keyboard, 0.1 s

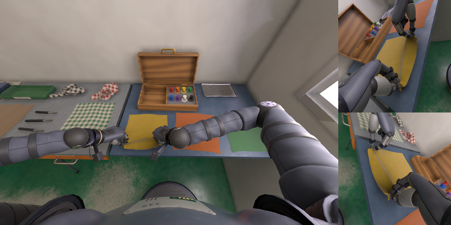R -44 556 242, 0 100 0, -67 0 74, 0, tips 16 47 124, 23 58 124, 5 55 126, -11 43 56, -22 42 51. L -240 557 238, 0 100 0, -69 0 -72, 0, tips 16 -42 125, 23 -54 124, 6 -52 126, -10 -43 56, -22 -42 51. Base. Head 0 52. Camera 592, 0 78 62, 100 0 0

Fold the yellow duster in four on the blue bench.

R> r3 L> r3
